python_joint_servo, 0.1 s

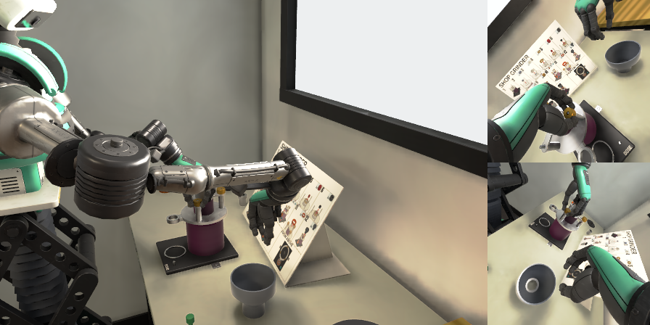R joints 63 57 -72 74 114 -72 -83, 483 -289 196, 0 0 -100, 1 100 0, 30, tips 14 24 124, 24 69 125, 6 69 126, -10 40 66, -22 39 59. L joints 26 15 -56 114 5 -86 42, 393 -49 189, 0 0 -100, -95 32 0, 15, tips 18 -33 124, 24 -62 125, 5 -64 124, -9 -40 60, -21 -40 55. Torso joints 370. Base. Camera 172 -972 651, 34 87 -35, 93 -37 -2
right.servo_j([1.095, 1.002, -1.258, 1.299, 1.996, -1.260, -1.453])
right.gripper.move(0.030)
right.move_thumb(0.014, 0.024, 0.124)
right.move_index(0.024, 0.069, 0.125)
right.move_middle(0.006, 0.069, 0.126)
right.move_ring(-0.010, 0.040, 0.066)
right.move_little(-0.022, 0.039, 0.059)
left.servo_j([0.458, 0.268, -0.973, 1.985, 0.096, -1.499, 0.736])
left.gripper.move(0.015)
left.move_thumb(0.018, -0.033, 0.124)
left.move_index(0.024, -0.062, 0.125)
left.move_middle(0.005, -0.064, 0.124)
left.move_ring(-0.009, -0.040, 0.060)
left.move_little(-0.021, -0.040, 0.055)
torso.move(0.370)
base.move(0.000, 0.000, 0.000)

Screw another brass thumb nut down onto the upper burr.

right.servo_j([1.096, 0.999, -1.258, 1.295, 1.995, -1.261, -1.454])
right.move_little(-0.021, 0.039, 0.059)
left.servo_j([0.484, 0.324, -0.956, 1.988, 0.244, -1.400, 0.576])
left.gripper.move(0.000)
left.move_thumb(0.017, -0.059, 0.114)
left.move_index(0.022, -0.049, 0.121)
left.move_middle(0.006, -0.056, 0.121)
left.move_ring(-0.010, -0.041, 0.058)
left.move_little(-0.021, -0.040, 0.053)
